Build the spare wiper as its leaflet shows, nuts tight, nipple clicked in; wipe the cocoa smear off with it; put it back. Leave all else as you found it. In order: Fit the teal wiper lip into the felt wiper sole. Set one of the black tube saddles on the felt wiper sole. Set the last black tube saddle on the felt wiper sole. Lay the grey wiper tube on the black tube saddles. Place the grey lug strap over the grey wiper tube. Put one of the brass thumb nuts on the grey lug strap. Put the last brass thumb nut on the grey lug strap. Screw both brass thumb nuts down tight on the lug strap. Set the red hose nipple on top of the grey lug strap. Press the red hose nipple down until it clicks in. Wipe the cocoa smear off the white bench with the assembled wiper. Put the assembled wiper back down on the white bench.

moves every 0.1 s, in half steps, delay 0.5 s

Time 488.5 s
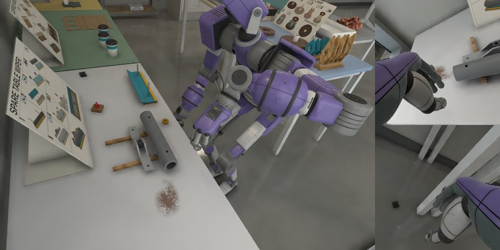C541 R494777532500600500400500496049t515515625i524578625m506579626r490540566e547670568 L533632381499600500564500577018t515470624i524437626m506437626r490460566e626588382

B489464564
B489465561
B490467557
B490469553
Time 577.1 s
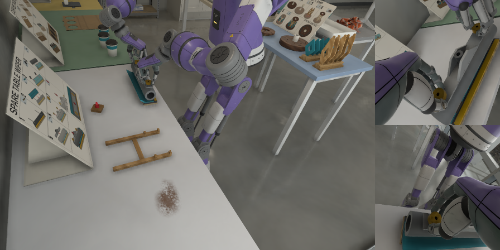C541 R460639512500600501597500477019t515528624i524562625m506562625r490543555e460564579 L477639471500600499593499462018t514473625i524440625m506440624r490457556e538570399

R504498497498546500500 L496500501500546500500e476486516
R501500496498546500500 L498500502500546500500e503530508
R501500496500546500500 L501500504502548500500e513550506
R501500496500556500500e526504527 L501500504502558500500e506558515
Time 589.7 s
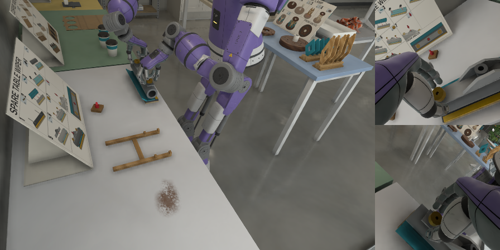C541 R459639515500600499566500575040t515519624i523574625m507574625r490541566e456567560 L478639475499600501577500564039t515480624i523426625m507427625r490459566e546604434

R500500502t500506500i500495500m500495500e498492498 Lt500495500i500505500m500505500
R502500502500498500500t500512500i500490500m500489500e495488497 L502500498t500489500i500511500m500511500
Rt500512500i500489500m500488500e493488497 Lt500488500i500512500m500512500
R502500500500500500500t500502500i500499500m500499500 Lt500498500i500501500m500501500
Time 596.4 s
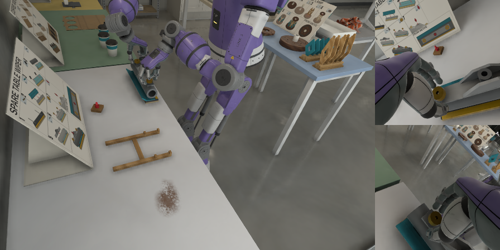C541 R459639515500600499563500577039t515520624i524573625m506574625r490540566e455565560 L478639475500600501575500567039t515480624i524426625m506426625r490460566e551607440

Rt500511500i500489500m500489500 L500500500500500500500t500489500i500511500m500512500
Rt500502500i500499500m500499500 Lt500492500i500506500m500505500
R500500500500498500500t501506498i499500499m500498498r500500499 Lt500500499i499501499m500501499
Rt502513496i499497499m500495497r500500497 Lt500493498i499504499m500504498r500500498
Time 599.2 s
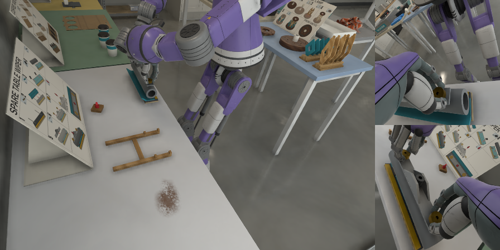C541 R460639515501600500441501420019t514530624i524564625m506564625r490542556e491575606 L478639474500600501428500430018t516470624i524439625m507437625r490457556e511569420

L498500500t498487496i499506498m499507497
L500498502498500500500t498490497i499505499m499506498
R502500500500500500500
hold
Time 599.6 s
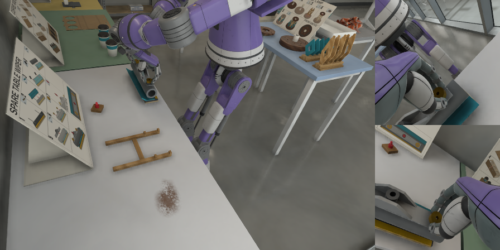C541 R459639515501600499401501483019t514530624i524563625m506564625r490543555e503594593 L478639475500600501400500499018t516471624i524439625m507437625r490457556e502565432

hold
Rt502510497i499496499m500495498 Lt498493498i500503499m500504498
R500500498t501502500i500499500m500499500 Lt500498500i500501500m500501500
Rt500499500i500501500m500501500 Lt500501500i500499500m500499500
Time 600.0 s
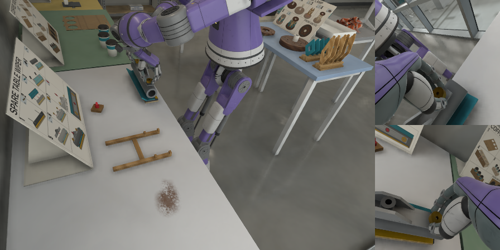C541 R459639515500600500401500486019t514530624i524563625m506564625r490543555e504595593 L478639474500600500400500502019t516471624i524438626m506436626r490457556e501565432

R500500500500492500500t500499500i500501500m500501500 L500500500500492500500t500501500i500499500m500499500
R500500502500452500500t500499500i500502500m500502500 L498500502500452500500t500502500i500498500m500498500e514504474
R501500504500410500500t500498500i500503500m500502500 L499502504500408500500t500502500i499497500m500498500
R501500504500388500500t500493500i500507500m500506500r500499503 L500502502500388500500t499506500i500491500m500494500r500501503e550514428
R500500502500388500500t501492500i500507500m500507500r500499505 L502500500500390500500t499507500i499489499m500492499r500501505
R498498502498400498500r500499505 L502498498502402500500i500493499m500494499r500501505
R497498505498412498500r500499505 L502500498502412500500r500501506
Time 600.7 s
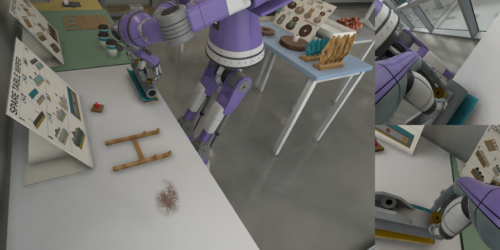C541 R459639515500600500402500480023t514528624i524565625m506566625r490543555e502591596 L478639475500600500400500496022t516473624i524436626m506434626r490457556e503565430

R496498503498420498500i500501500r500499505 L500500498500420502500i500501500r500501505e557502447
R496498503500424500500r500499504 L502500500500424502500r500501504
R496498501500424500500r500499503 L502500500502424502500
R500500498500424498500 L502502500502424500500
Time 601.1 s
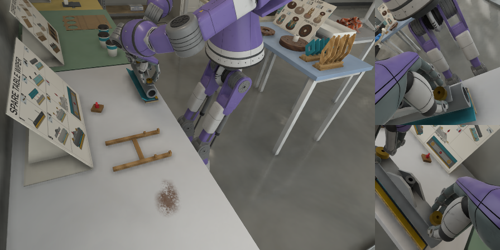C541 R460639516500600501446501416036t514521624i524572625m506573625r490542559e487570607 L478639475500600499434499425037t515479624i523426626m506427625r490458559e514568415

R498498498498414498500 L502502500502416500500
R498498498500408498500 L503500504502410500500e577546487
R500500498500404498500 L502500502500406500500e594582511
R500500498500402500500 L502502498498402500500
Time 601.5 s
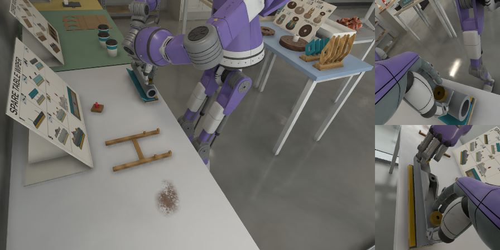C541 R459639516499600501502501400039t515520624i524574625m506574625r490541565e479564604 L478639475500600499487499401040t515480624i523426625m506426625r490460565e526569405

R500500500502398500500 L502500500498396502500
R498500500502392500500e455510413 L500500500498392502500
R498500498502388502500e455498413 L498502500498388502500
R498500498502384502500 L498502500498382500500
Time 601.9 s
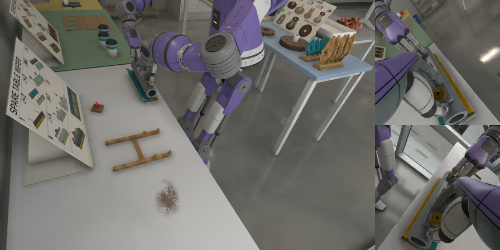C541 R459639516500600500569500428039t515520624i524574625m506574625r490540566e472569593 L478639475501600500557500418040t515480624i523426625m506426625r490460566e541578403

R498500500502386502500 L500500500498384500500
R498500500502382502500e470478430 L502500502496382501500
R500500500502400502500e465456442 L502500502496400499500
R498498500502448502500 L502500502498446498500
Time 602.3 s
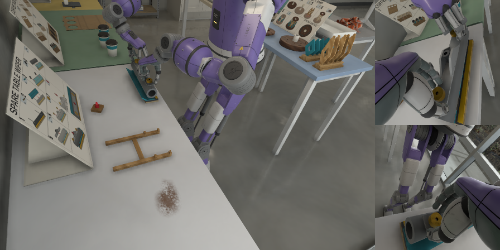C541 R459639516500600499599499489039t515520624i524574625m506574625r490540566e463571576 L478639475501600501596500473040t515480624i523426625m506426625r490460566e553595415

R498500500502484502500 L502502502
hold
hold
Rt500504500i500496500m500495500 Lt500496500i500504500m500504500
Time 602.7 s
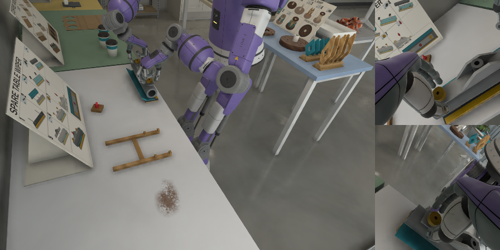C541 R459639515501600499574500568039t515520624i524574625m506574625r490540566e456567562 L478639475499600501584500555040t515480624i523426625m506426625r490460566e553607440

R500500500500500500500t500510500i500491500m500490500 Lt500490500i500510500m500510500
Rt500512500i500489500m500488500 Lt500488500i500512500m500511500
R500500500t500501500i499500500m500499499 L500500498t500499500i500501500m500501500
Rt501505498i499498499m500497498r500500499 Lt500496499i500501499m500501499r500500499
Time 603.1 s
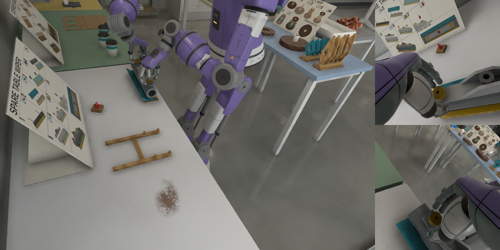C541 R459639516500600500563500578039t515520624i524574625m506574625r490540566e455566560 L478639475500600501575500567040t515480624i523426625m506426625r490460566e552608443

Rt501512496i499495498m500495497r500500497 L500500500500498500500t501490497i499503498m500503498r500500497
Rt502517495i500491498m500491497 Lt501482495i499509498m500509497
R500500500500508500500t501515496r500500497 L500500500500508500500t501484495r500500497
R500500500500548500500r500500497 L498500498500550500500t501486496i499508498r500500497
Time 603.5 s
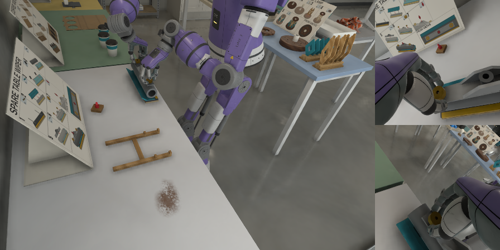C541 R459639516500600500563500578021t515528625i524565625m506564626r490540566e455566560 L478639475500600500575500567021t515471625i524436626m506435625r490460566e552608443

R498500500500592500500m499494498e508502545 L498500498498592500500e513464395
R498500502500612500500t502514496i498493498r500500497 L502500500500612500500r500500497
R500500502500616500500 L502500500502616498500t501485495
R500500502500616500500t503514496r500501497 L502500500502618500500r500499497e484420389
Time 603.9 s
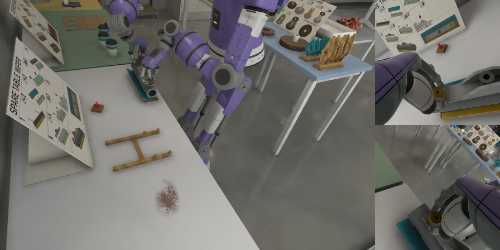C541 R459639516500600500564500577019t515530623i524564625m506563624r490540563e456566560 L478639475500600500575500567019t515469624i523436625m506435624r490460563e552608442

R500500502498614500500e533488588 L502500500502616500500
R500500502498610500500 L502500498502610500500
R500500502498604500500t503514496r500501499 L500500498502602500500r500499499
R500500502498602500500 L498500498502600498500
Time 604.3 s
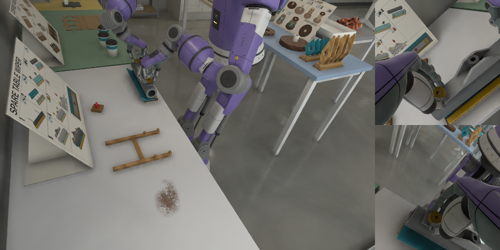C541 R459639516500600501598500521018t514530624i524564625m506563624r490540560e459567573 L478639475500600499600500506018t516470624i523437625m506436624r490460559e554598419

R500500502498596500500 L498500498502596498500
R500500502500594500500r500501499 L498500498502594498500t500486496r500499499
R502500502500584500500 L498498500502584500500
R502500502498578500500 L498498500502578500500
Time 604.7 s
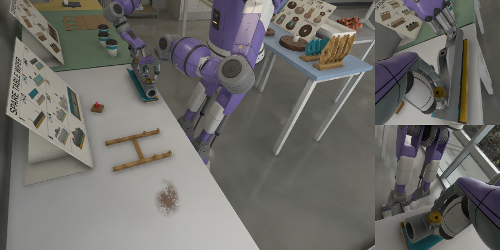C541 R459639516500600501581501442018t514530624i524564625m506562624r490541557e467564590 L478639475499600499571499429018t516469624i523437625m506436624r490459557e544580403

R504500499498574500500e541514531 L498500500500576498500
R504500499498576502500e554540527 L498500502500578498500
R504500499500576502500e555550516 L498498502500576500500
R502500498500584502500 L500500502500584500500
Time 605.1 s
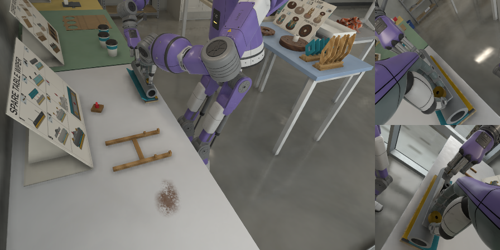C541 R459639516500600501523501403018t515531624i524565625m506563624r490543556e474559602 L478639475499600499509499400018t516469624i523437625m506436624r490457556e530573405

R499500496500598502500 L500500502498598500500t498485495m500506498e433482566
R499500496498612502500t504515496 L498500502498612500500
R500498498498614502500 L499500504498614498500e436472576
R502498498500604502500 L501498504498604498500
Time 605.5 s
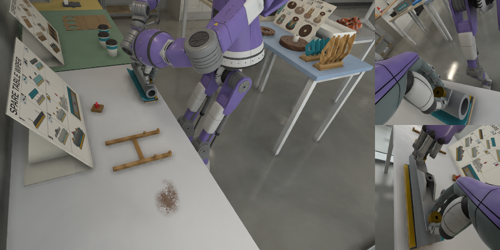C541 R459639516501600501468501405018t514530624i523564625m505563624r490543556e484565607 L478639475500600501454500411018t516470624i523437625m506436624r490457556e518572414

R502498498502560502500 L500498502498558500500
hold
L500498502500504500500
hold
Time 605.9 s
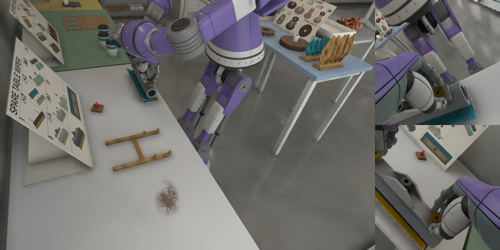C541 R459639516501600500412501452018t514530624i523564625m505562624r490543556e496584600 L478639475499600501406500467018t516470624i523437625m506436625r490457556e505567429

hold
Rt503509498i499495499m500496499 L500500500500498500500t499491498i499505499m500505499
Rt501502500i500499500m500499500 Lt500498500i500501500m500501500
Rt500499500i500501500m500501500 Lt500501500i500499500m500499500
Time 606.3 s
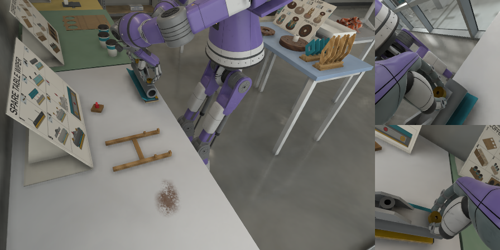C541 R459639516500600500401500488018t514530624i523564625m505563624r490543556e500592594 L478639475500600500400500503018t516469624i524437625m506436625r490457556e502566433

R500500500500492500500t500499500i500501500m500501500 L500500502500492500500t500501500i500499500m500499500
R500500500500452500500t500498500i500502500m500502500 L500500502500452500500t500502500i500498500m500498500e515502476
R502500502500408500500t500498500i500502500m500502500 L500500502500410500500t500502500i500498500m500498500
R502500502500388500500t500493500i500507500m500508500r500499502 L500500502500390500500t500507500i500493500m500493500r500501503
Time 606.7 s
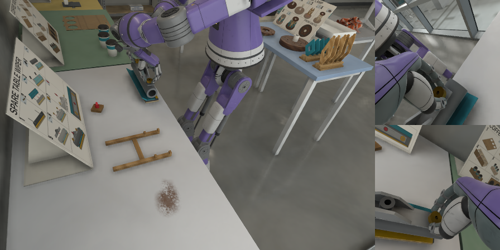C541 R459639516500600500401500487019t514530624i523565625m505563625r490543556e500592594 L478639475500600501400500502020t516470624i524436625m506435625r490457556e502566433

R502502502500388498500t501493500i500506500m501509500r500498506 L502502500500388500500t499507500i500492500r500501505e562518423
R498500502498402498500r500497507 L502500498500402500500i500495500r500501505
R497498505498416498500m501502500r500499506 L502500498502416500500t500503500r500501506
R497498505498422498500t500499500r500500504 L500500498502422500500r500501505
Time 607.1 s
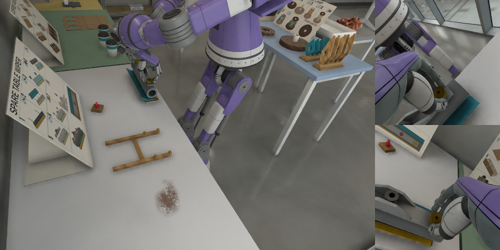C541 R460639516500600501411500454024t514527624i524567625m505566625r490543556e495583602 L478639476500600500405500468025t516472624i524433625m506433625r490457556e505567427

R496498503500424498500t500499500 L502500498502424500500t500501500r500501504e556500454
R496500501500428500500r500500502 L502500500500428502500
R498500498500428498500 L502500500500428502500
R498500500500418498500 L502502502502418500500e565522473
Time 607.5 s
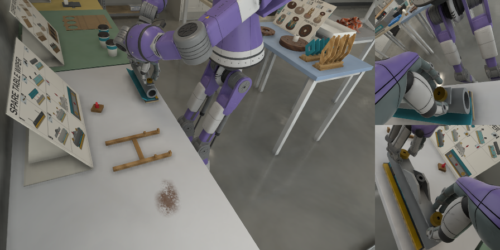C541 R460639516500600501466501406038t515521624i524573625m506575625r490540563e484565607 L478639475500600500452500413038t515479624i524426625m506427625r490459562e518570413

R498498498498402498500 L502500502502404500500e590560491
R500498498500398498500 L502500502500400500500e604592521
R500498498500394500500 L502500498498394500500e597594541
R500500500502392500500 L500500498498390502500
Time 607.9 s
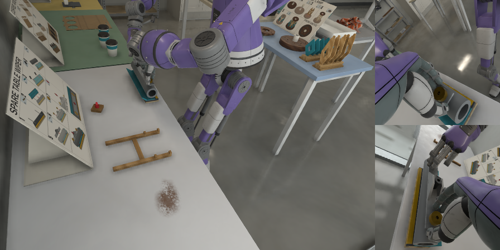C541 R460639516500600501520501402039t515520624i524573625m507574625r490540566e477563602 L478639475500600499505499400039t515480624i524426625m506427625r490460566e529570404

R498502500502388502500e457512411 L498500500498388502500
R498500498502386502500e457498409 L498500500498386502500
R498500500502386502500 L500502500498384500500
R498500500502384502500 L500502500498382500500
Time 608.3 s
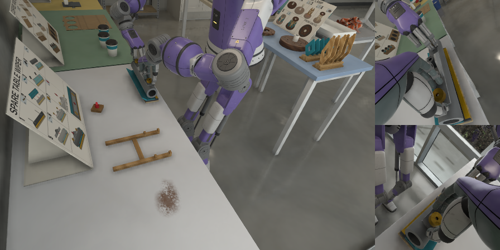C541 R459639516500600499582499443039t515520624i524573625m507574625r490540566e468568589 L479639476501600500572499430039t515480624i524427625m506427625r490460566e548586407

R500500500502384502500e474484429 L500500502496382499500e485548634
R500500500504406501500e474474445 L502500502496406499500e472526601
R496500501502452502500 L502500502496452499500
L502502502498486498500
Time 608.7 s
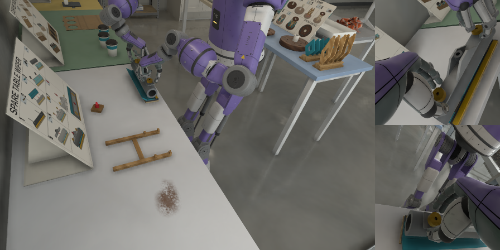C541 R459639516500600499597500523039t515520624i524573625m507574625r490540566e460570571 L478639476500600501600500507039t515480624i524427625m506427625r490460566e558602426

hold
hold
R500500500t500505500i500495500m500495500 Lt500495500i500505500m500505500
Rt500510500i500490500m500490500 L500500498t500490500i500511500m500511500
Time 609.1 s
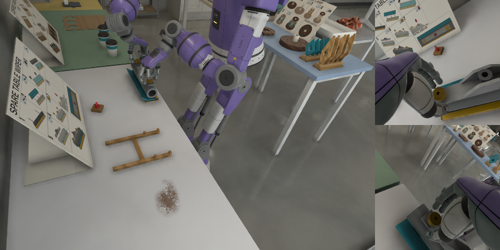C541 R459639516500600500563500577039t515520624i524573625m507574625r490540566e456566561 L478639476500600500575500566039t515480624i524427625m506427625r490460566e555609446

Rt500511500i500488500m500488500 Lt500489500i500512500m500512500
Rt500502500i500499500m500499500 Lt500499500i500501500m500501500
Rt501506498i499498499m500498499r500500498 Lt500496499i499501499m500502498r500500499
R500500500500498500500t501513496i499494498m499496498r500500497 L500500502500498500500t501489497i499504498m500505497r500500497
Rt502516495i499492497m499493497r500500497 Lt501485496i499507498m500507497
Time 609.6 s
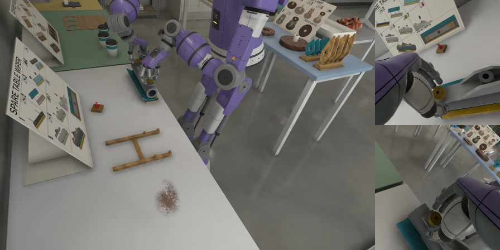C541 R459639516500600500563500577033t515523624i524570625m507571625r490540566e456566561 L478639476500600500574500567033t515477624i524430626m506430625r490460566e555609447

R500500500500508500500t501514496r500500497 L500500500500508500500t501487496r500500497
R500500500500550500500t501515496i499491498m500494498r500500497 L500500500500550500500t501485496i499508498m499509497r500500497
R500498500500592500500r500500497 L500500498500592500500t501486496e515468391
R500498500500612500500t502514496r500500497 L500500498500614500500r500500497
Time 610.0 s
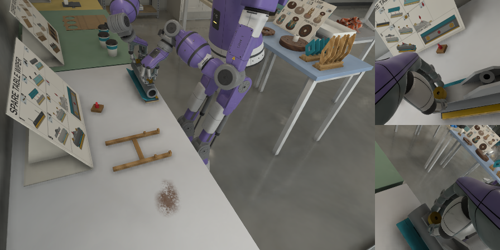C541 R459639516500600500563500577021t515529624i523565625m507565625r490540565e456566561 L478639476500600500574500567021t515471624i524435625m506435625r490460565e555609447

R500500500500614500500r500501497e520498572 L500500498502616500500
R498500502500614500500 L502500500502616500500t500485495r500499497
R498500502500616500500 L502500500502616500500
R500500502498610500500t503514496r500501498 L500500500502610498500
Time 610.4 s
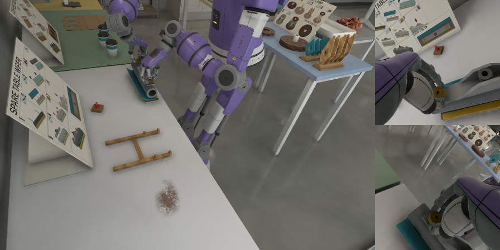C541 R459639516500600500586500551018t514531624i524564625m506564624r490541561e457567565 L478639476500600499593500537019t516470624i524437625m506436625r490460561e557606435

R500500502498608500500e540476585 L500500498502608498500r500499499
R500500502498606500500 L500500498502608500500
R500500502498604500500 L498500498502604500500
R500500502498598502500 L498498498502598498500r500499499
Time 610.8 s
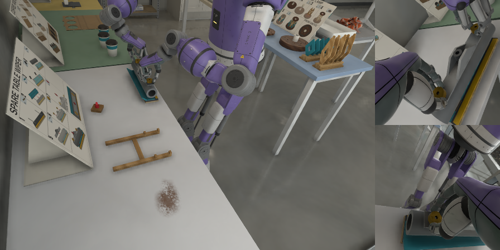C541 R459639516500600501598500478018t514531624i524564625m506563625r490541558e463567582 L478639475500600499593500463018t516470624i524437625m506436625r490459558e553592411

R502500502500584502500 L498498500502586498500e431478524
R502500500500576500500e535500533 L498500500502580498500
R504500499498574500500e546524528 L498500500500576500500
R504500499498574502500e556544522 L498498500500576500500
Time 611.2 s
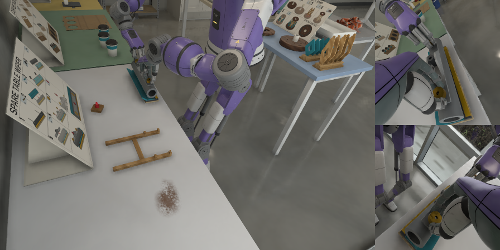C541 R459639516501600501552500414018t514531624i524564625m506563625r490542556e472561598 L478639475499600499538499408018t516470624i524438625m506436625r490458556e538578404

R504500497500578502500 L498498502500578500500
R502500498500586502500 L498500502498586500500
R499500496500600502500e564588481 L498500502498600500500t498485495
R500500498500612502500t505515495i498492497r500501500 L498498502498610500500e430468575
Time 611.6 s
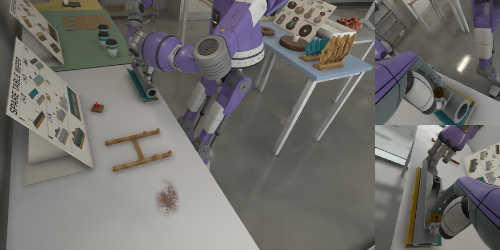C541 R459639517501600501492501400018t514530624i524564625m506563624r490542556e480561606 L478639475500600500476500403018t516470624i524437625m506436625r490457556e525575410

R500500498500618502500 L499498504498616500500
R500498498500594502500 L498498502498592500500
R502498498502544502500 L500498502498544498500
R502498498502512502500 L498498502498512500500
